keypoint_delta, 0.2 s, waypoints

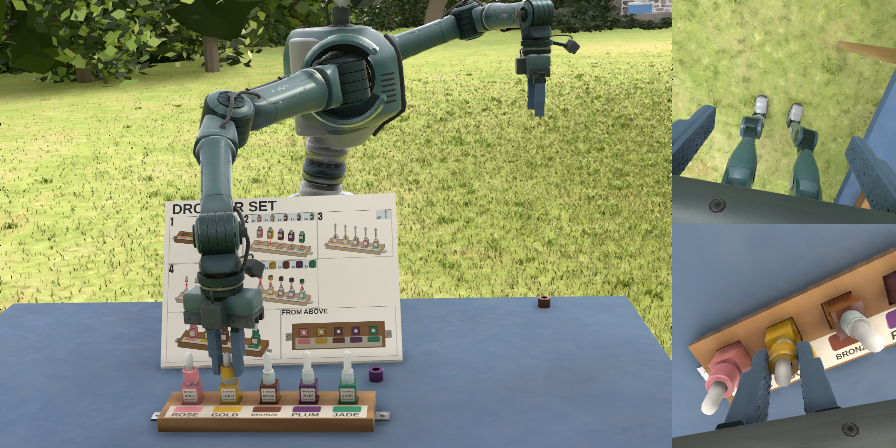R -187 534 1219, 0 100 0, 96 0 -29, 23. L 443 262 1974, 0 100 0, -8 0 -100, 110. Base. Camera 612, -1 25 97, 100 4 0

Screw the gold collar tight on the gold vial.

R500501500518500512483500488 L500500500 B500500500
